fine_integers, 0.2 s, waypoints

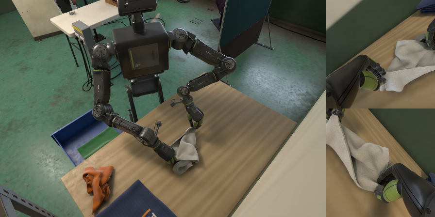R 532 5 817, -3 3 -100, 64 77 0, 22, tips 15 28 124, 21 65 126, 4 65 125, -13 63 122, -27 65 109. L 415 194 875, 18 -4 -98, -89 -42 -14, 0, tips 16 -38 124, 25 -53 126, 4 -53 127, -12 -47 122, -28 -49 109. Base. Camera 1046 -118 1849, -64 14 -76, 26 96 -5
53168,513,81672,-10593,-29168,-227,2217,1533,2770,12443,2107,6473,12589,424,6501,12492,-1285,6259,12188,-2739,6490,10892,41484,19390,87451,-25863,16502,-2614,10,1574,-3787,12447,2520,-5250,12567,441,-5343,12721,-1209,-4681,12189,-2760,-4894,10875,0,0,0

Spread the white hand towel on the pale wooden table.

53016,309,81210,-10600,-29111,-73,1245,1533,3270,12443,2105,5791,12504,423,6185,12499,-1285,5659,12187,-2789,6143,10892,41508,19401,87440,-25867,16494,-2607,0,1927,-7136,10728,1928,-3576,11694,500,-4044,11967,-1208,-4751,12188,-2773,-4929,10872,-8,-6,-2
